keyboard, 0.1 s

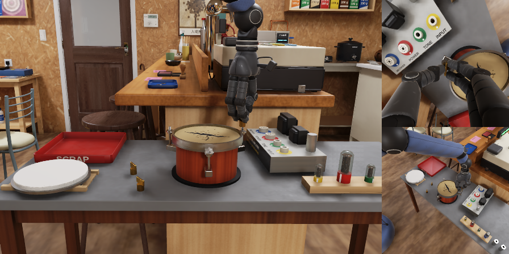R 152 212 900, 0 100 1, -60 0 -80, 1, tips 0 -11 176, 15 13 177, -15 12 178. Base. Camera 369, 0 27 96, 100 -1 0

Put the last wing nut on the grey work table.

> r4 x1
